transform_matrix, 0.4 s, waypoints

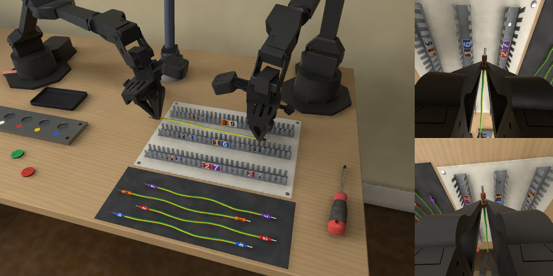R 345 65 91, 6 23 -97, -99 13 -3, 5. L 377 311 83, -1 -6 -100, 99 -14 -1, 5. Camera 941 306 566, -74 -15 -66, -18 98 -2
right matrix: -0.124 -0.991 0.055 0.345 -0.965 0.134 0.226 0.065 -0.231 -0.025 -0.973 0.091; gripper: 0.005
left matrix: 0.137 0.990 -0.014 0.377 0.989 -0.138 -0.061 0.311 -0.063 -0.005 -0.998 0.083; gripper: 0.005

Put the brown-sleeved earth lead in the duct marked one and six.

right matrix: -0.103 -0.994 0.047 0.314 -0.967 0.111 0.228 0.091 -0.232 -0.022 -0.972 0.068; gripper: 0.001
left matrix: 0.121 0.992 -0.021 0.344 0.991 -0.122 -0.048 0.340 -0.050 -0.015 -0.999 0.064; gripper: 0.001
